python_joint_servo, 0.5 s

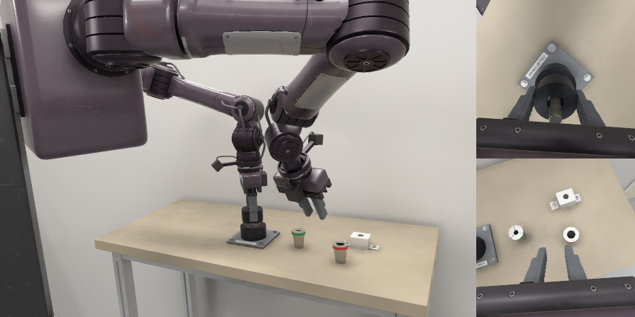R joints 85 44 -112 114 -46 -37 -46, 495 -116 132, 50 12 -86, 24 -97 0, 27. L joints 77 28 -101 86 -72 -11 120, 476 113 76, 0 0 -100, 47 88 1, 57. Torso joints 877. Base. Camera -98 -751 434, 52 83 -19, 84 -54 -7
right.servo_j([1.486, 0.766, -1.957, 1.986, -0.795, -0.646, -0.801])
right.gripper.move(0.027)
left.servo_j([1.341, 0.486, -1.768, 1.508, -1.253, -0.191, 2.099])
left.gripper.move(0.057)
torso.move(0.877)
base.move(0.000, 0.000, 0.000)

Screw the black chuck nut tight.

right.servo_j([1.485, 0.765, -1.958, 1.985, -0.793, -0.646, -0.802])
left.servo_j([1.460, 0.451, -1.947, 1.528, -1.146, -0.085, 1.059])
left.gripper.move(0.046)
